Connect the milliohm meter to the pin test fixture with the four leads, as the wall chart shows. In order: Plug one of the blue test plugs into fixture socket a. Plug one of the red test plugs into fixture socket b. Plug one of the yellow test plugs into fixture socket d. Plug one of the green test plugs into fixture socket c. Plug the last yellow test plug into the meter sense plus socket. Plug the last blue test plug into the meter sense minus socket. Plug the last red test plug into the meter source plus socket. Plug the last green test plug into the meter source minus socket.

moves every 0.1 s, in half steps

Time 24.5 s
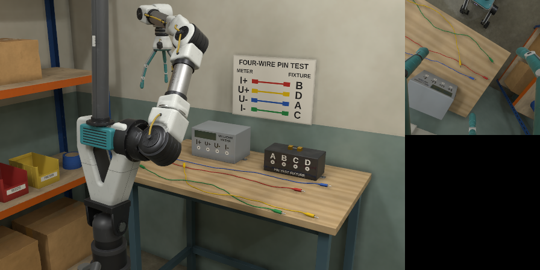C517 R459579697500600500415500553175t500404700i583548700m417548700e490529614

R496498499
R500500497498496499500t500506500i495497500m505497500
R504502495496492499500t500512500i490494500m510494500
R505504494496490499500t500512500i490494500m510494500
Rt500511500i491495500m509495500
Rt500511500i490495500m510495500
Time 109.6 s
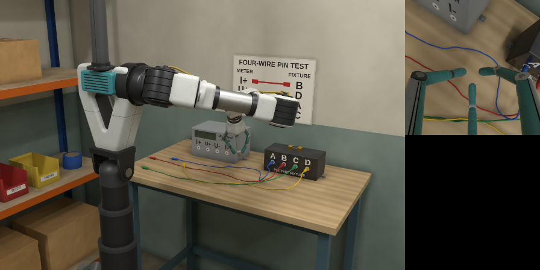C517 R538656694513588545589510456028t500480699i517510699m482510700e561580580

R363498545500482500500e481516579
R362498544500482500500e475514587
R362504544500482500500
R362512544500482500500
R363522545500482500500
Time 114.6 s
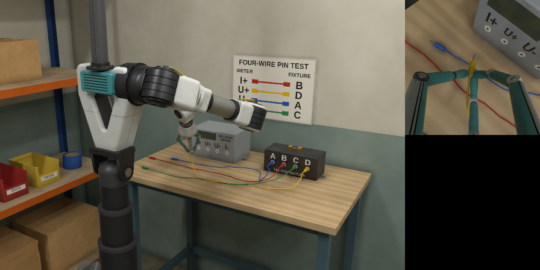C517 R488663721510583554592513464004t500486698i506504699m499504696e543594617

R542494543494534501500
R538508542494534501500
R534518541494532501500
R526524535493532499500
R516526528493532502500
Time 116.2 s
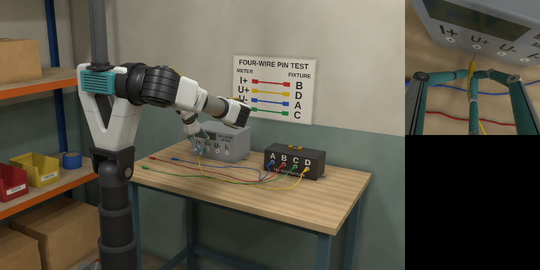C517 R500668733528588538569510428004t500486698i506504699m498504696e530595632

R511496521499506502500
R510496520
R508496516
R508498516
R507498513
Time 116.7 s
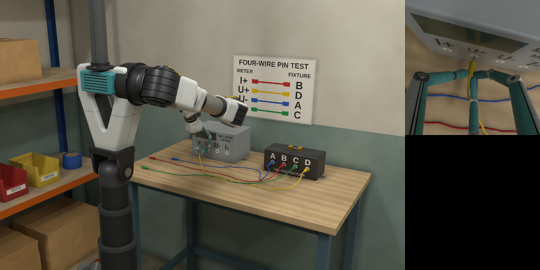C517 R502668737528589537567510426004t500486698i506504699m498504696e528595634

R511496516t500519493i472482483m520485489
R512496517t500523492i469480481m524483487
R513496515t500526490i465478477m527482484
R512494514t500527489i464477476m529480482
R513494515
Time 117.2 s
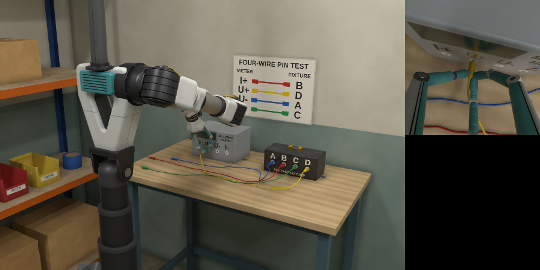C517 R503668739527589536567510426004t500486698i504504699m497505696e527594635

R514496518t500526490i465476476
R514496518
R511498516
hold
R505496506
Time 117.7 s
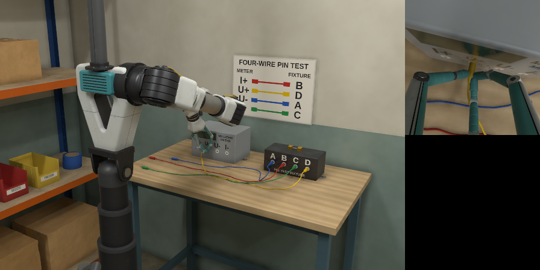C517 R504668740527589536567510427004t500487697i504505699m497505696e526594635

R502496501
R497498498t500525491i466474476
R494498495
R494498495
hold
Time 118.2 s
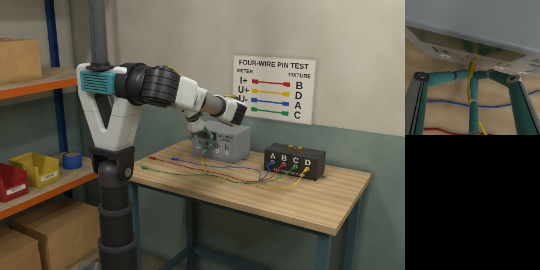C517 R504668740528589537567510426004t500486698i505503699m498504696e527594635

Rt500523492i468477479m525482486
Rt500517495i475481485m518486491
Ri475481484
hold
Rt500510497i487491493m509494495
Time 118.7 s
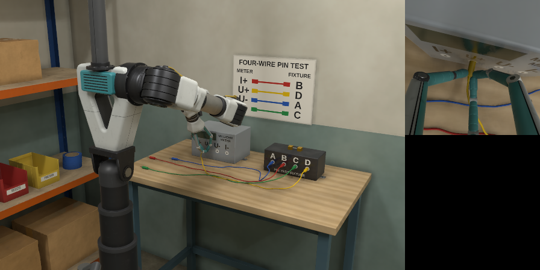C517 R504668739528589537567510426004t500484699i506503699m498503696e527594635

Rt500501500i500501500m500501500
R497496500t500499500i500501500m499501500
Ri501500500
R499494502t500498499i501500499m498500500
Rt500498499i501500499m497501500
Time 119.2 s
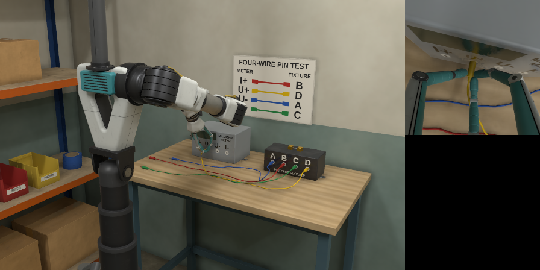C517 R504668740528589537567510426010t500482698i509505699m497506696e527594635

Rt500494501i507504500m489504502
Rt500495501i509505500m487505502
Rt500498501m490503502
Rt500502500i503502500
Rm498500501
R495492496
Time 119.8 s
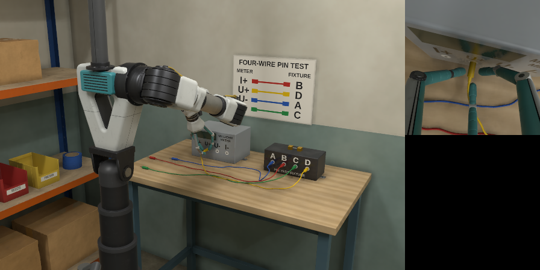C517 R503668740528589537567510426027t500479699i517510699m483510699e527594635

R495484494500498500500
R491470488500492500500
R489456481500482500500
R484448475500470500500
R479446471498458499500
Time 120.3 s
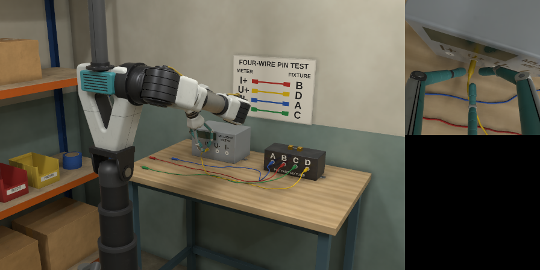C517 R502662737525589539573510432028t500479699i517510699m483510699e531592633

R472456473498452499500
R466466481500448500500
R462480490500448500500
R461490498500448500500
R462496503500448500500
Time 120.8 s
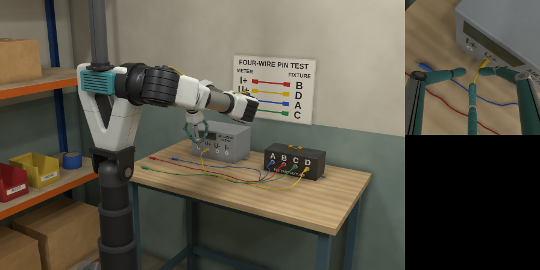C517 R495656734510589545592509461028t500479699i517510699m483510699e537589627

R462498506500448500500
R464498507500448500500
R464498507502448501500
R464498507502448501500
R463498509502448501500
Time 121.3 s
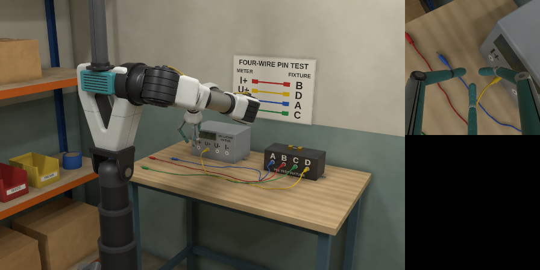C517 R487656736493588546600509497028t500479699i517510699m483510699e538589626

R463498509500448500500
R461498510500446500500
R463502509500446500500
R463508509500448500500
R461518510502448501500
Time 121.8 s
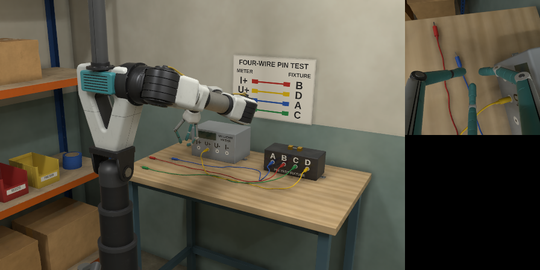C517 R478656738477589540594509534028t500479699i517510699m483510699e535591629

R461528510502448501500
R461538510500448500500
R464544510500448500500
R469544511500448500500
R475540509500448500500
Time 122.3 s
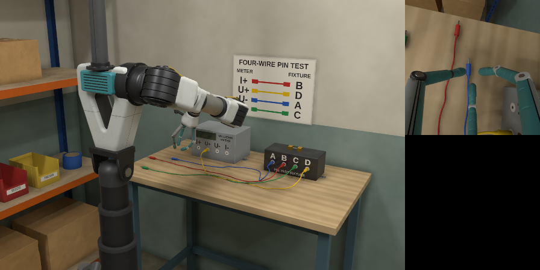C517 R471664739463588529575510565028t500479699i517510699m483510699e527595634

R484530505500456500500
R490520503502466501500
R494510501503478500500
hold
R496498499501496498500
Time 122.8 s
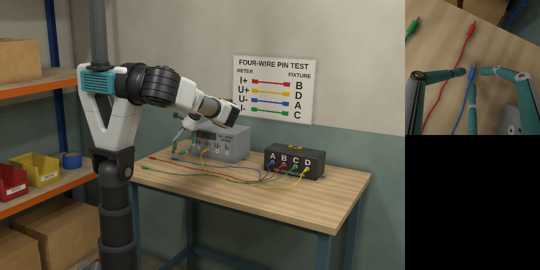C517 R468669740457588520558510581028t500479699i517510699m483510699e520597639

hold
hold
R499514502
R502528504498502499500
R504542505
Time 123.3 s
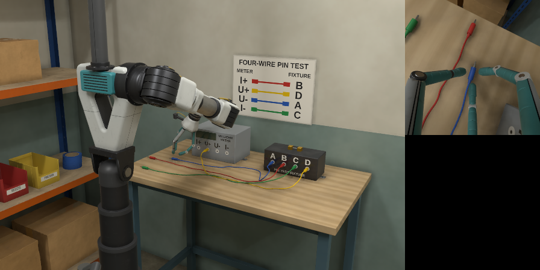C517 R468671740457588520558510581028t500479699i517510699m483510699e519598639

R504544505
R500542503
R497536500t500502500i498499500m502499500
R498524499501502498500t500504500i497498500m504498500
R498516499t500504500i496498500
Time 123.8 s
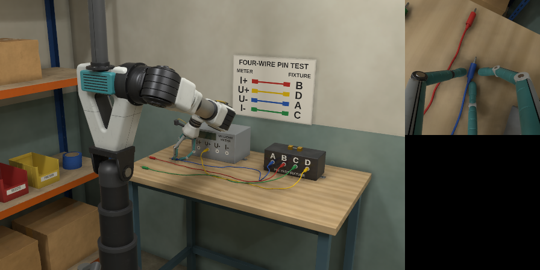C517 R469678741458588520558510580021t500482699i516509699m488508698e516600640

R497514498t500504501i497498501m501499502
R496512499t500504500i497498500m500499502
Rt500499500i496498500m499499502
Ri495497500m499499503
hold
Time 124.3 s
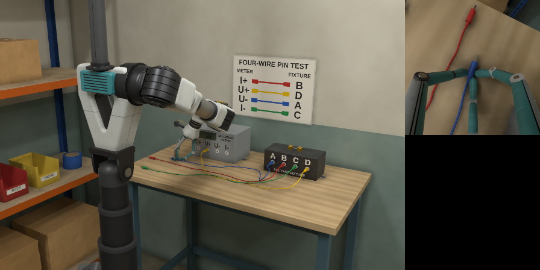C517 R470679741458589520559509580010t500483700i510506699m496504697e516601640

R494506498i496498500m499499503
Ri495497500m499499502
Rm500498502
Ri498499499m497500502
Rt500513496i484491492m510493495
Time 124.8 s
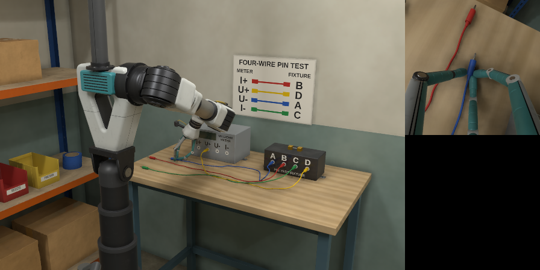C517 R470679741458589520559509580007t500482700i508504701m498503698e516601640

Rt500524491i470484484m523485487
Rt500532486i461478476m533479479
hold
Rm532480480
hold
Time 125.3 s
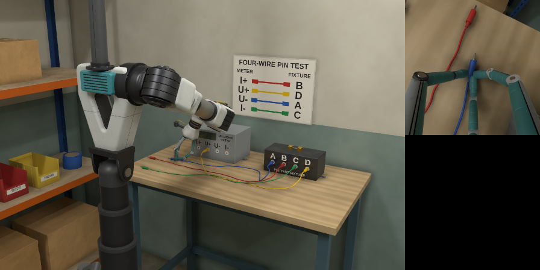C517 R469680741458589520559510580003t500485698i506503699m500502697e516601640

R498500499
R498494499
R500480497500504500500
R502464494500512500500
R509444489500524500500t500521492i471483484m522484487
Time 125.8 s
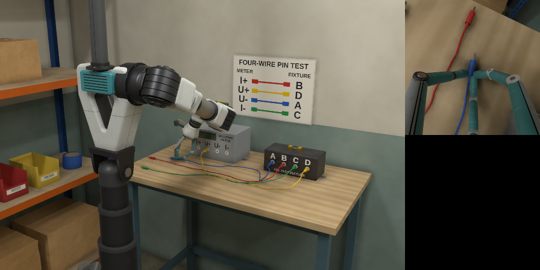C517 R469678741459589521561510579003t500486698i506504700m500503697e518600639

R516432482500536500500t500520493i472484485m521485488
R524428478500544500500
R532432472502548501500
R539444470502550501500
R543458468500550500500
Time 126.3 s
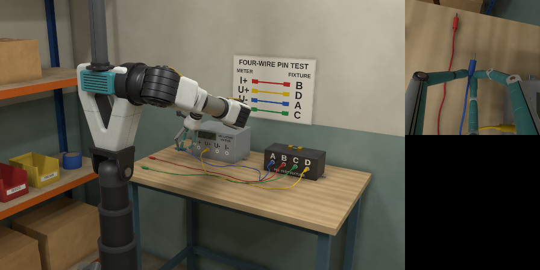C517 R476665737467588533581509558004t500485698i506504700m499503697e531595630

R543474468499550502500
R542486469499550502500e540496455
R545494469500550500500
R545498469500548500500
R545498469500550500500
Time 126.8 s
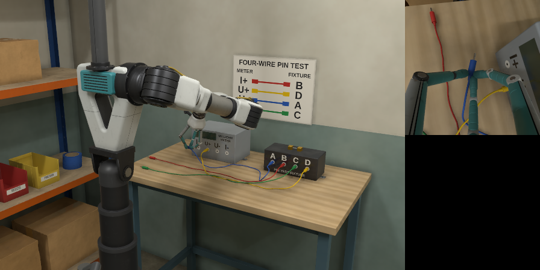C517 R486662732480588543596510526004t500485698i506504700m499503697e540593621

R542498469500550500500
R542498469500550500500t500522492i470483484m523484487
R543498470500550500500t500525491i467481481m527482484
R543498470500550500500t500528489i463479478m530480481
R545498472500550497500t500525490i466480480m527482483
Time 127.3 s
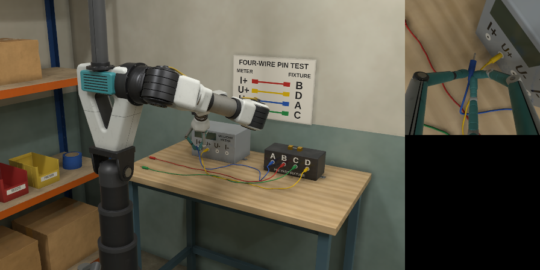C517 R497662726495588547599510491003t500485698i506504700m500503697e545592615

R542502475500550497500t500527489i463479478m530480481
R540508481501550498500t500524491i467481481m526482484
R537516488500550500500t500527489i463479478m530480482
R532522497500550500500t500520493i472484485m521485488
R524524506500550500500
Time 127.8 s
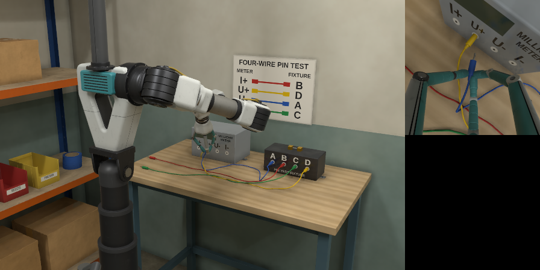C517 R506664722512588546590510457004t500485698i506504700m499503697e545594614

R516524512501550498500
R507520513501546498500
R503514510500538497500
R498508506500526497500
hold
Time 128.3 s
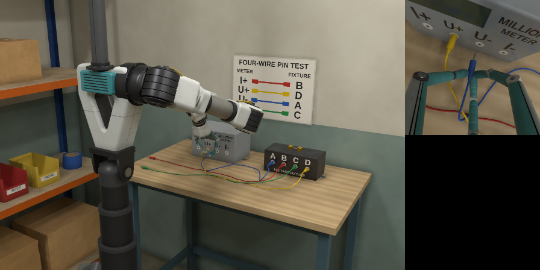C517 R510668724526588540573510433004t500485698i506504700m499503697e540596620

hold
R498498499500502500500
hold
hold
R502498507499502502500
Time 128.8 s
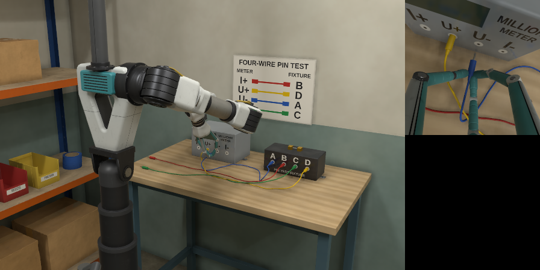C517 R510669724527588540571510431004t500485698i506504700m499503697e539597621

R506496515499506502500
R510496520499506502500
R508496522499506502500
R510498520
R510496520
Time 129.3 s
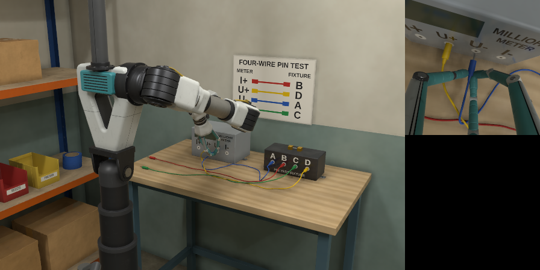C517 R512669728527589538569510428004t500485698i506504700m499503697e537596623

R509496517
R508496516
R507496513
R509496515t500522492i471483484m524484487
R512496517t500525491i467480481m527482484
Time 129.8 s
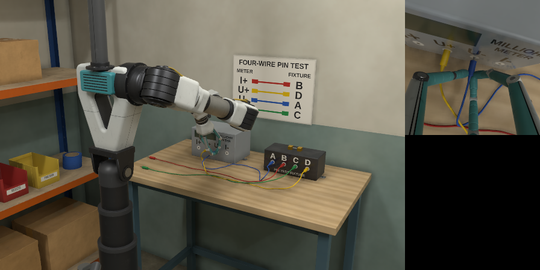C517 R514668731527589538569510428004t500485698i506504700m499503697e536596625

R512496517t500528489i464478478m531480481
R511494516t500529488i462477476m532479480
R513494515
R514496518
R515496519
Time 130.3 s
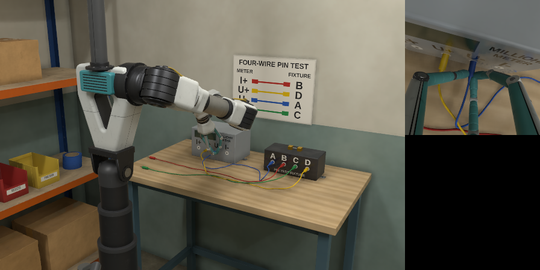C517 R515668732526589537569510428003t500486697i505505699m498504697e536595626

hold
hold
R505496506
R502496501
R497498498
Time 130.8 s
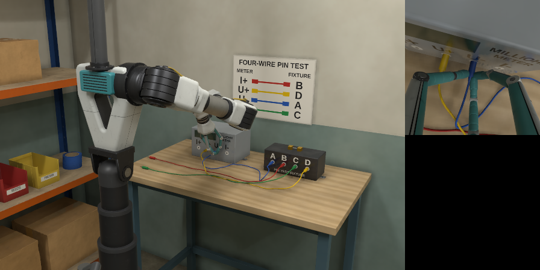C517 R515669732527589537569510428003t500487697i505505699m498504697e535595626

R495498494
hold
hold
Rt500521492i471482483m524483486
Rt500519494i473483485m522485488
hold
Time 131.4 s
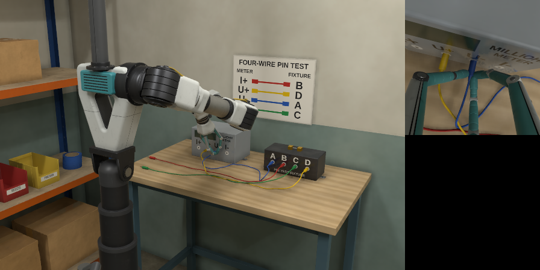C517 R515669732527589538569510428004t500486698i506504700m499503697e536595625

hold
Rt500518494i476485487m519487490
R497496500t500509497i490494493m505495496
Rt500498500i506503498m489504501
R497494500t500495502i511506500m483507503
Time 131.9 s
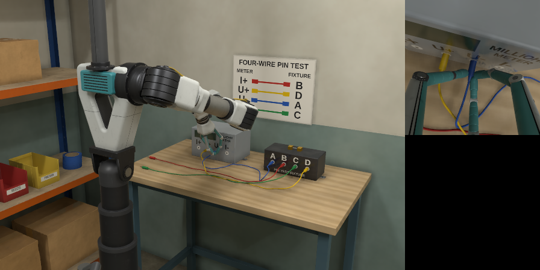C517 R515669732527589538569510428010t500484698i508505698m495506697e536595625

Rt500494502m484506503
Rm491504501
Rt500499500m498501500
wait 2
R497492498
R495484496
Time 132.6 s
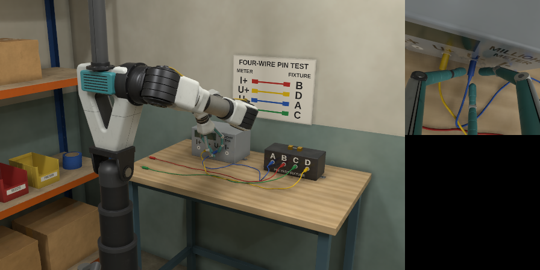C517 R515668732527589538569510428028t500479700i517510700m482510699e536595625

R491468488500492500500
R486456482500484500500
R478448476500470500500
R467446474500462500500
R452456480500454500500
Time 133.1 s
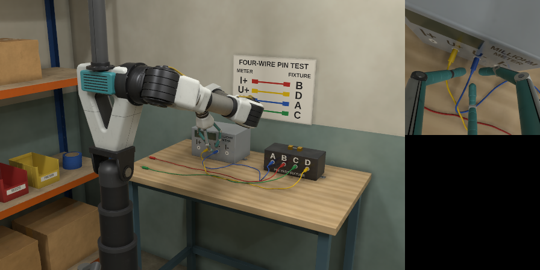C517 R511659728521588542579510440028t500479700i517510700m482510699e540592622

R437466489500452500500
R423480501500452500500
R416490510500452500500
R411496517500452500500
R411498520500452500500
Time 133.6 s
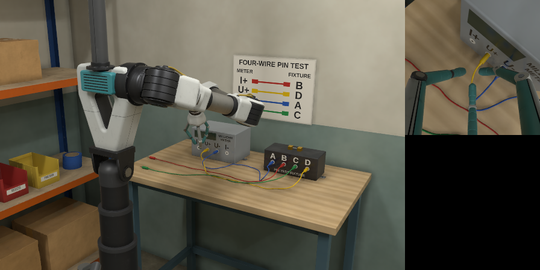C517 R495656730506588546595510470028t500479700i517510700m482510699e541591622

R411498520500452500500
R413498521500452500500
R412498522500452500500
R412498522500452500500
R412498522500452500500
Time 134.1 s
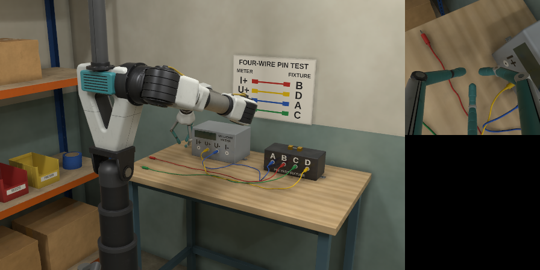C517 R476656734490589545600509504028t500479700i517510700m482510699e535591628

R412498522502450501500
R412502522502452501500
R410508524502452501500
R410518524500452500500
R410528524500452500500
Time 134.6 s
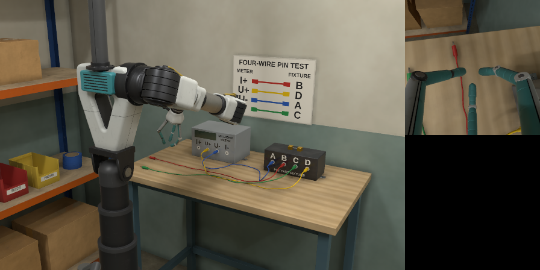C517 R457658739475589539592510537028t500479700i517510700m482510699e526593636

R413538524500452500500
R416542523502452501500
R428542520502452501500
R442538516502452501500
R461530510502460501500
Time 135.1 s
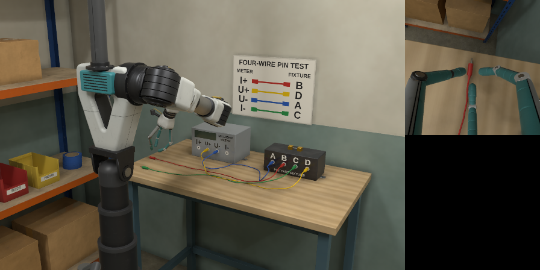C517 R442667743463588528575510566028t500479700i517510700m482510699e513597643

R478520506502468501500
R490510503500480500500
hold
hold
hold
hold
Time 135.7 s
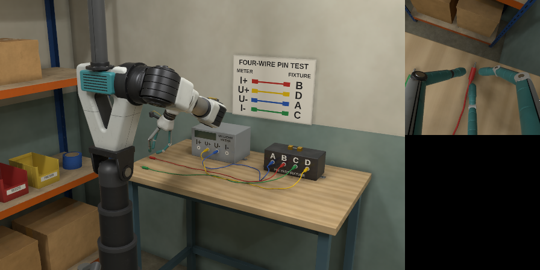C517 R440669743459588524566511574028t500479700i517510700m482510699e508598645

R500514500501500498500
R502528504
R502542504
R501544506501500498500
R500542503
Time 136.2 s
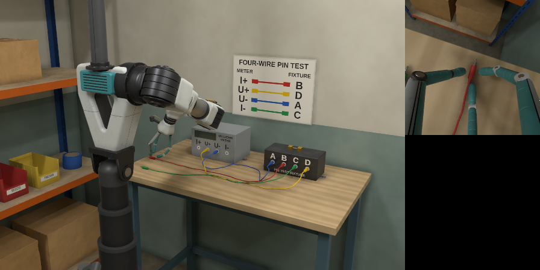C517 R441675744460588524566510574028t500479700i517510700m482510699e506600645

R502536501t500503500i498498500m502499500
R500526500t500506500i496497500m504498500
R498518499i496497500m503498501
R496514499t500506500i495498500m501499502
R496512499t500501500i495498500m500499502
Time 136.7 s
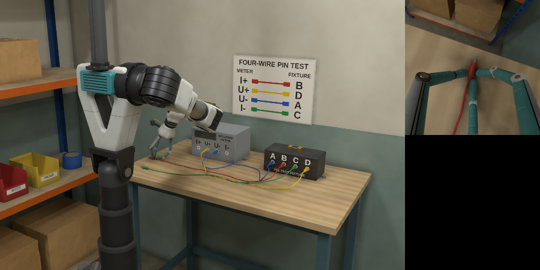C517 R441679744460588525566509574012t500485700i512507700m493506697e505602645

Ri495498500m499499503
R496510499i496497500m499499502
Ri496497500m494501503
Rt500502499i499499499m495501502
Rt500514495i486492493m509493496
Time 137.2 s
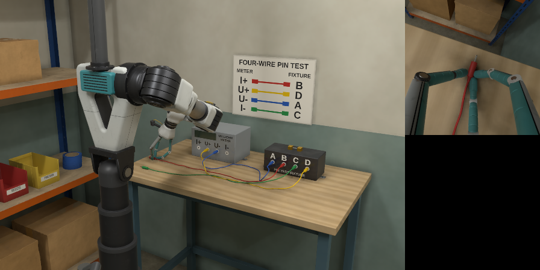C517 R441679744460588525567509574008t500484700i508505700m496505697e504602645

Rt500525490i472484485m523485489
Rt500533486i463478478m532479481
hold
Rt500530487m530478481
Rm530478482
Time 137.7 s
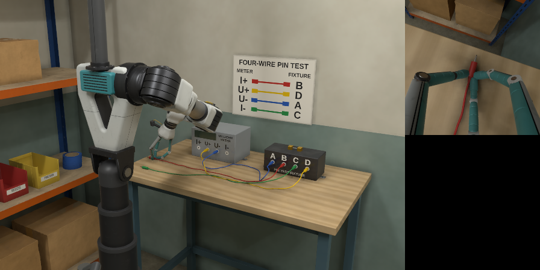C517 R441680744460588525566509574004t500487698i505505698m498504696e504603645

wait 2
R497498500
R498490499501502498500
R501474498501508498500
R505456496500518500500t500527490i469479482m526480485
R516438492500530500500t500521493i476483487m519484490e547482486
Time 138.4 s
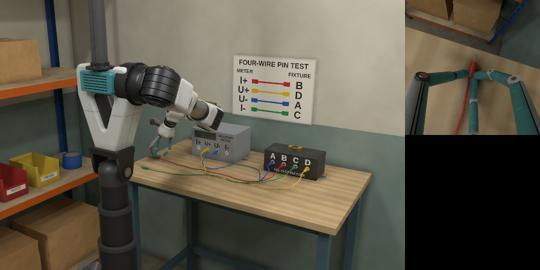C517 R441677744461588526569509572004t500487698i506505699m498504696e507601645

R525430487500540500500e556478480
R538430484500548500500i475484487
R548434481500550500500t500522492
R553450481500550500500
R556466480500550500500
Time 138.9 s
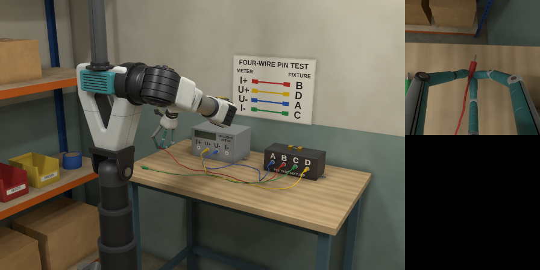C517 R450664742471588538588509546005t500486699i506504699m498504697e519596640

R558480481500552500500m520484489
R558490481499552502500
R559496483500552500500t500525490i472482484m523481486
R558498481500550500500t500523491i474483485m521482487
R559498483500552500500t500522492i475484487m519483489
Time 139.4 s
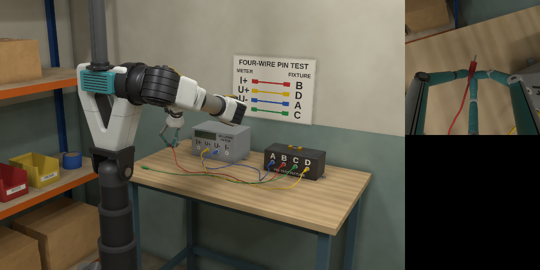C517 R464662739486588545599509512004t500486699i506504699m498504696e527594635

R556498483500552500500t500523491i474483485m521482488
R558498484500552500500t500522492i475484487m519483489
R557500486500552500500t500524492i474483486m521482488
R556504490501552498500t500522492i476484487m519483489
R553510493501552498500
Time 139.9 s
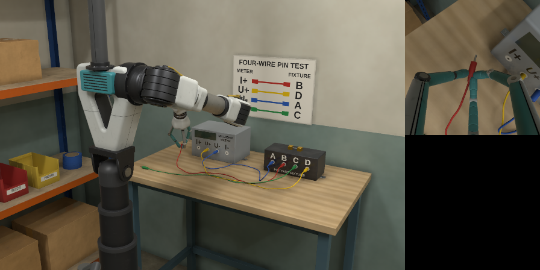C517 R477662736503588548596510476004t500486699i506504699m498504696e530594632

R544518502501550498500
R535524507500550500500
R523526513500550500500
R515526514500550500500
R506520512498544499500
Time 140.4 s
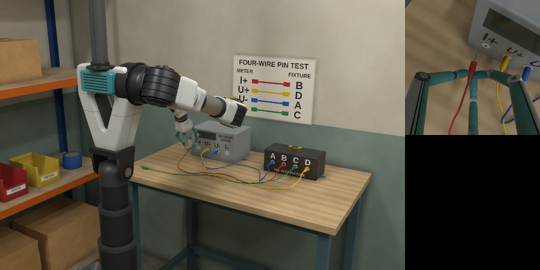C517 R486667737519588544582510443004t500485699i506504699m497504696e526596635

R501512508500534497500
R499504504501522498500
hold
hold
hold
